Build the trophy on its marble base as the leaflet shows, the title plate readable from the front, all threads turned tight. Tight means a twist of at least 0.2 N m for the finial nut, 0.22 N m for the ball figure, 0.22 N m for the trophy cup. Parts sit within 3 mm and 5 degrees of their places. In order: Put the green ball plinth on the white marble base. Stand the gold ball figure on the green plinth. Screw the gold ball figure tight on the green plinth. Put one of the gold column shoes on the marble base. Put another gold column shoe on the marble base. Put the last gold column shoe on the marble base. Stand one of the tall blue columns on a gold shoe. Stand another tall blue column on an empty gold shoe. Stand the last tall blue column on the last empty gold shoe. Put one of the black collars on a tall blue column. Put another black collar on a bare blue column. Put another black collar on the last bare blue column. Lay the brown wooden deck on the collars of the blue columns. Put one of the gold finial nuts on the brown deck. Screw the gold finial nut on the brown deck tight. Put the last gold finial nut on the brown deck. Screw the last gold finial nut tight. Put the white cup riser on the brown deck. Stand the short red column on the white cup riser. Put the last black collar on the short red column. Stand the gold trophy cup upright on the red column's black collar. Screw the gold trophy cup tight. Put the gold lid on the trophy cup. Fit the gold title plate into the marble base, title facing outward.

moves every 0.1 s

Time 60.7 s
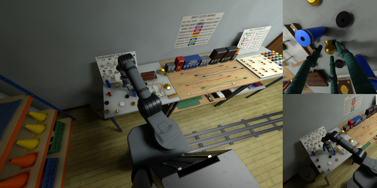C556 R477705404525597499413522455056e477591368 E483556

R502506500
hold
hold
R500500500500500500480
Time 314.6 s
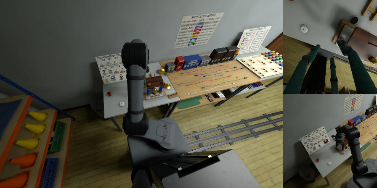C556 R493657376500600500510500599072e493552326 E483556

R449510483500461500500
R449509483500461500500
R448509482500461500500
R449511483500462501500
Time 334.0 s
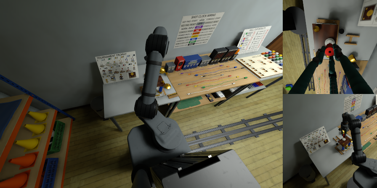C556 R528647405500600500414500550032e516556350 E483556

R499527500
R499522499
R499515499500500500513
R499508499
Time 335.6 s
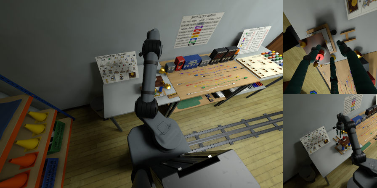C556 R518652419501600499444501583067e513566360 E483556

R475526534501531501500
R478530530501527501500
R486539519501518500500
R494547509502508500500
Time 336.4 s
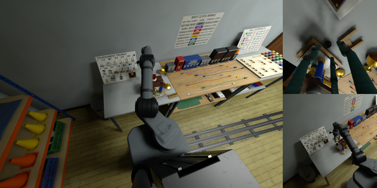C556 R510689430500600499475501597067e508595374 E483556

R500539500
R501527500
R501514500
hold
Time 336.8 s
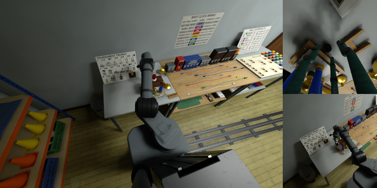C556 R510699430500600500475500597067e509602375 E483556

R500501500
hold
hold
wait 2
R500510500
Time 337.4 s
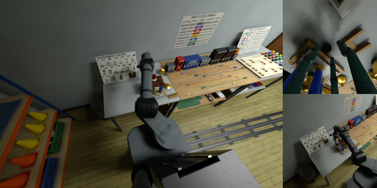C556 R510699430500600500475500597067e508602375 E483556

R500520500
R500522501
R500517501
R500511500
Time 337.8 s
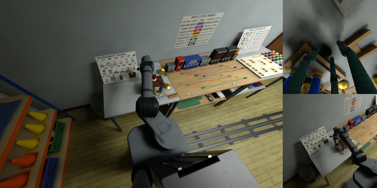C556 R510708430500600500475500597067e509608376 E483556

R500507500
hold
R500501500
R500500500500500500480
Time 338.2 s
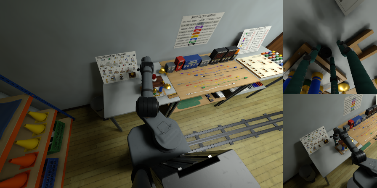C556 R510709430500600500475500597067e509610376 E483556

hold
hold
hold
hold
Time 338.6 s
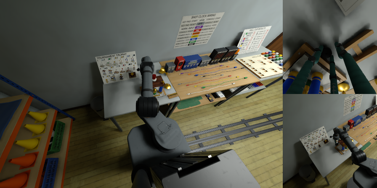C556 R510709430500600500475500597049e509610377 E483556

hold
hold
hold
R500487500
R500472500
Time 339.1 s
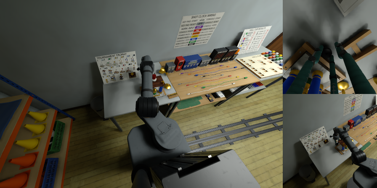C556 R510705430500600500475500597049e509608376 E483556

R499458499
R500451499
R500448500
R501448500
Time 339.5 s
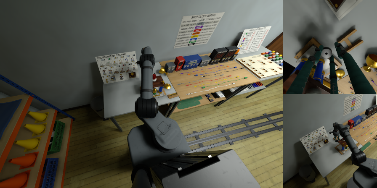C556 R510684430500600501475499597049e508594374 E483556

R500448499e501473495
R500447499e502475496
R500447499e503476496
R503449497
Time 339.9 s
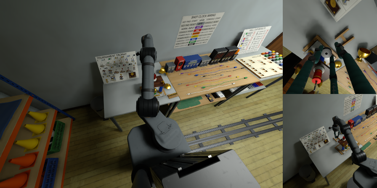C556 R510661430500600501474499597049e509582371 E483556

R510454489
R518459479
R525466470
R528473466
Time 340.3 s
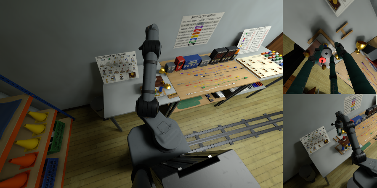C556 R519644420500600501475499597049e512568363 E483556

R527480467
R523486471
R516498481
R509509490
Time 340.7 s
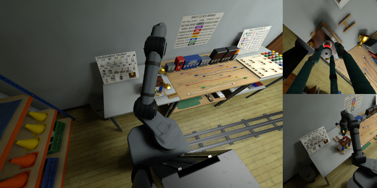C556 R527640410500600501475499597049e515559352 E483556

R503510497
hold
hold
hold
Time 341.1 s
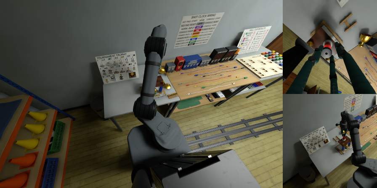C556 R527642409500600500475500597049e515560352 E483556

hold
R500501500
hold
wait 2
R501501500
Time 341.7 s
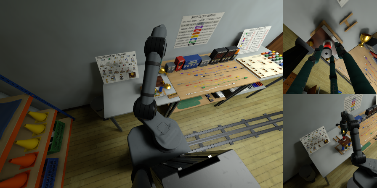C556 R527642409500600500475500597049e515560352 E483556

R502502500
R502504500
R501505500
R500505500
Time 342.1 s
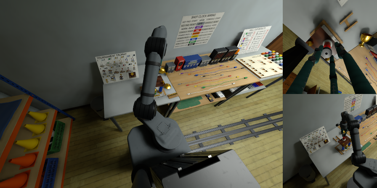C556 R528644409500600500475500597049e515560353 E483556

R500505500
R500505500
R500500500
hold
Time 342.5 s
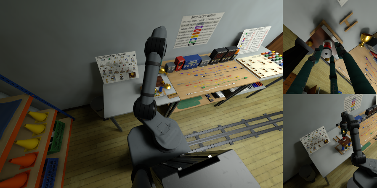C556 R528644409500600500475500597049e515560353 E483556

hold
hold
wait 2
R500501501
R500501500
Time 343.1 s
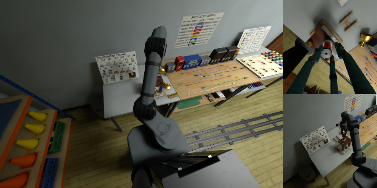C556 R528644409500600500475500597049e515560353 E483556

hold
R500501500
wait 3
R500501501
R500502501
R501504501
R500503500
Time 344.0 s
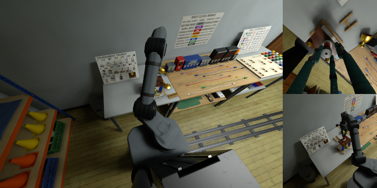C556 R528645410500600500475500597049e516561353 E483556

hold
hold
hold
R500505500
R500510500
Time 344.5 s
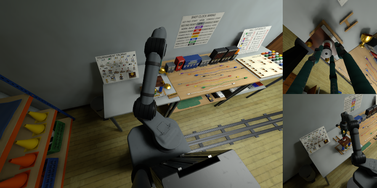C556 R528646410500600500475500597049e515561353 E483556

R500513500
R501512500500500500510
R501507500
hold
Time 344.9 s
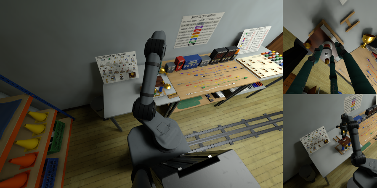C556 R528651409500600500475500597052e516562354 E483556

hold
hold
hold
R501489495
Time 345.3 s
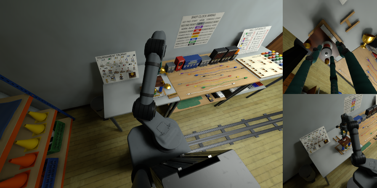C556 R528650409500600500474500597059e515562354 E483556

R503479488
R506473476
R509473465
R510473460
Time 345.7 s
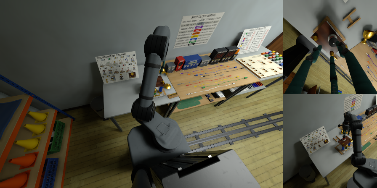C556 R531639398500600501475499597059e515554344 E483556

R510474460
R507479468
R505486478
R503494489
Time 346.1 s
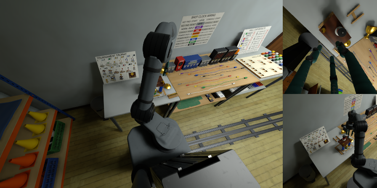C556 R534631386500600501474499597059e513547331 E483556

R501499497
hold
hold
B500499500
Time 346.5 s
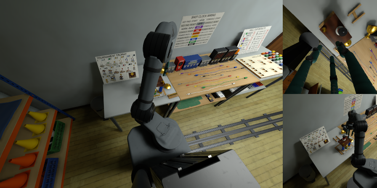C556 R534631385500600500474500597059e514547331 E483556

B499491500
B498476500
B497461500
B496451500
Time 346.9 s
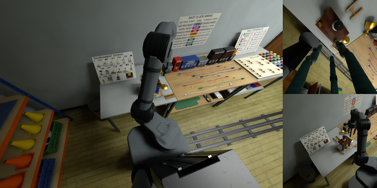C556 R534631385501600500474500597059e511547330 E483556

B496448500
B497452500
B497462500
B498477500
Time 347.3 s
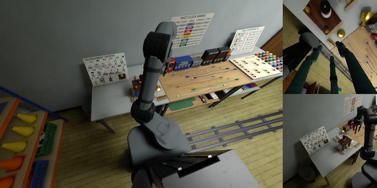C556 R534631385500600500475500597059e511547330 E483556

hold
hold
hold
hold
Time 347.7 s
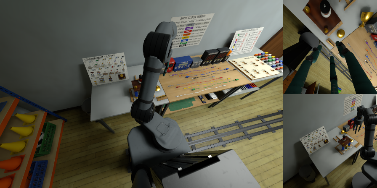C556 R534631385500600500474500597059e514547331 E483556

hold
hold
hold
hold
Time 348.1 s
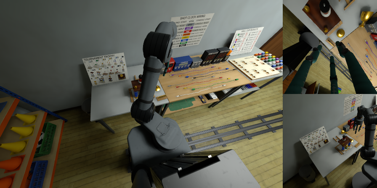C556 R534631385500600500475500597059e514547331 E483556

R501504500e500504500
R501512500e500512500
R500519500e500518500
R499523500e500520500
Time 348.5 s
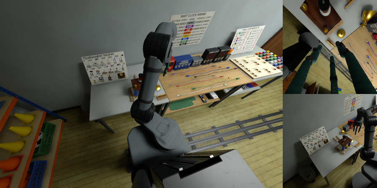C556 R534632385500600500475500597059e514546331 E483556

R499522500e500520500
R500518500e500520499
R500510500e500514499
hold
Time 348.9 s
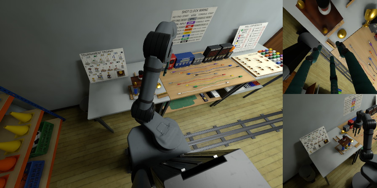C556 R534630385500600500475500597059e514546331 E483556

hold
hold
hold
R500501502500499500540
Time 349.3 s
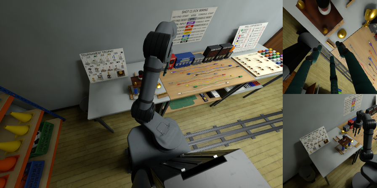C556 R534631385500600500474500597059e514546331 E483556

R498504509501494498540
R496509519503487496540
R493515531504479494537
R491519539505473493500
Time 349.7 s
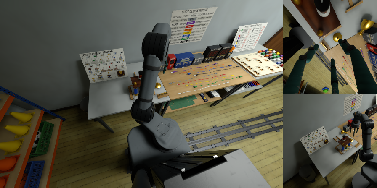C556 R532636396506600505452499588087e512549335 E483556

R491520544505470491500
R490520546505469490500
R490520546504469489500
R490521546504469488500
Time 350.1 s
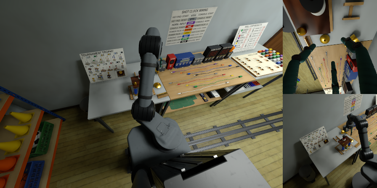C556 R528645415517598515418505557103e509556346 E483556

R490521546503469487500
R490520546502470486500
R490520547502470485500
R490520547501470485500
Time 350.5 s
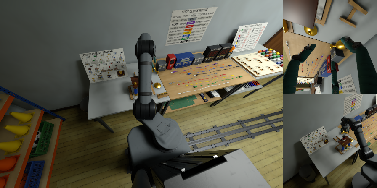C556 R523654435528593526404524516102e504566358 E483556

R491520546499471484500
R492521545499473484500
R496526542499477486500
R501529536499482489500
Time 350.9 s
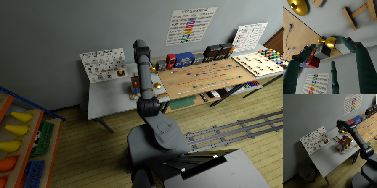C556 R521664453536587534413544480102e501580370 E483556

R506526526500490493500
R507520516501496497500
R505510507
R502503502
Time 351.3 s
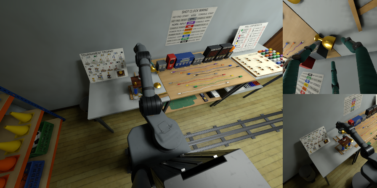C556 R523671458538585536416548474103e502591376 E483556

hold
hold
hold
hold
hold
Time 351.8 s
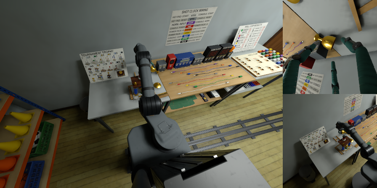C556 R523671459538585536416548474103e502591376 E483556

R504508504
R508517508
R511523510
R511523511
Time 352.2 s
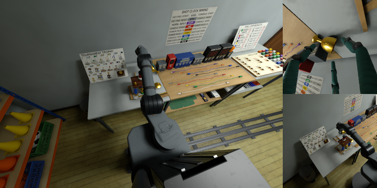C556 R526679462538585536416548475103e504597378 E483556

R510523511501499501500
R510522511
R508518509501499500500
R506513506
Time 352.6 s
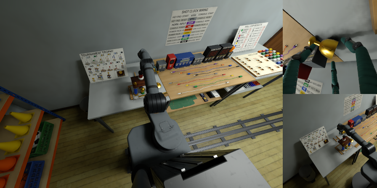C556 R530687465537585537416548474103e509608382 E483556

R503508504
R502505503
hold
hold
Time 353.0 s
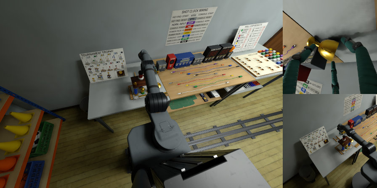C556 R531689466537585537416548474103e510611382 E483556

R500500500
R500500500500500500478
hold
hold
hold
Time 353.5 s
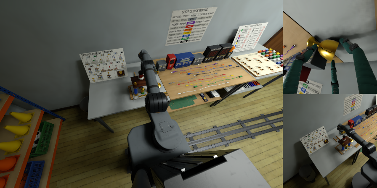C556 R531689467537585537416548474088e511611382 E483556

hold
hold
hold
hold
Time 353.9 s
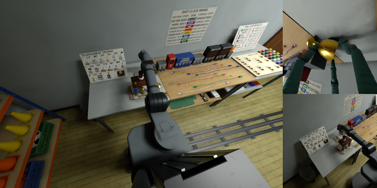C556 R531689467537585537416548474086e511611382 E483556

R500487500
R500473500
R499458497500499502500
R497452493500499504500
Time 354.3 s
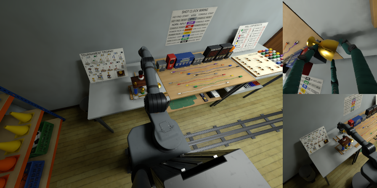C556 R531679466536585538416547473086e510602381 E483556

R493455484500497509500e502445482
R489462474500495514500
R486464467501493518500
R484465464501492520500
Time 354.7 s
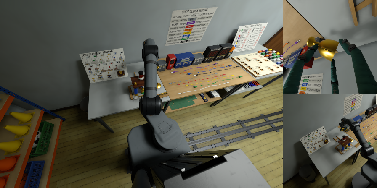C556 R527661457516589542411531468086e513576370 E483556

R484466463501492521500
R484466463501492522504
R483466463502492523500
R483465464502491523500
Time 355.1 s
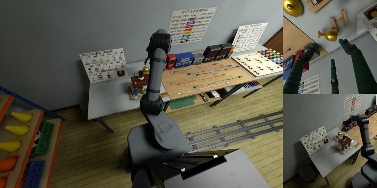C556 R519646440483588545409504458083e522556355 E483556

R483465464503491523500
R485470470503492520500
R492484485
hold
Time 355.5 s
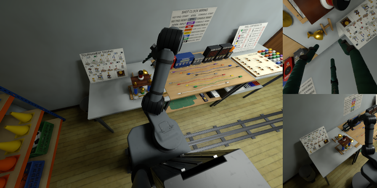C556 R514634429459578547415485450081e527549345 E483556

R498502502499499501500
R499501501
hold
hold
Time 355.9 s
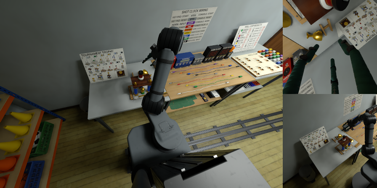C556 R514634429458578546415484450081e528549345 E483556

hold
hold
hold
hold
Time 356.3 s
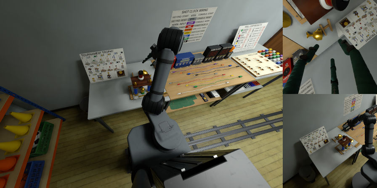C556 R514634429458578546415484450081e528549345 E483556

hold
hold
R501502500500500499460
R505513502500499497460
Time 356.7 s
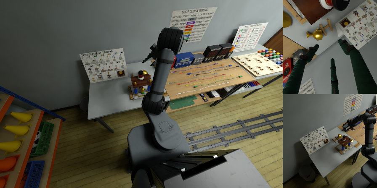C556 R514635429458578546415484450080e528549345 E483556

R509526503499498495460
R513539506498497493464
R516547507498496490500
R518551507498496489500
